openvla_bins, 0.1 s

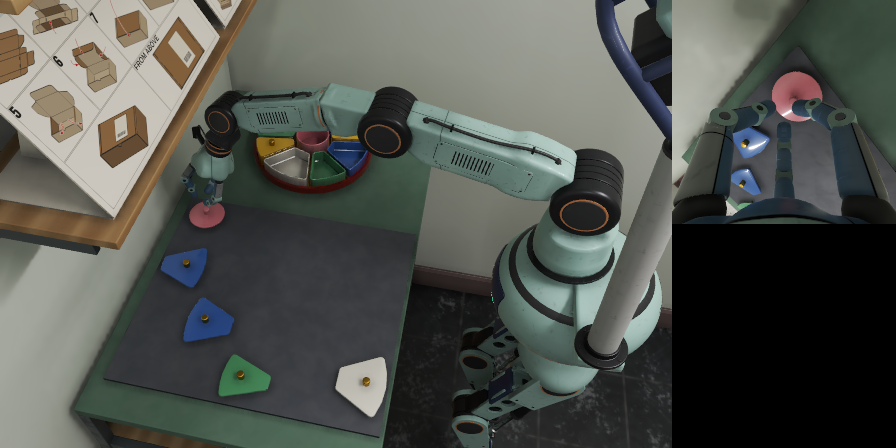R -308 -70 1480, -35 62 70, 94 18 30, 22, tips 0 -19 147, 16 10 147, -16 10 146. Base. Camera 1177, 0 -64 -77

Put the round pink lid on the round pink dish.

128 134 134 128 128 128 40 128 128 128 128 128 128 128 128 128 128 128 128
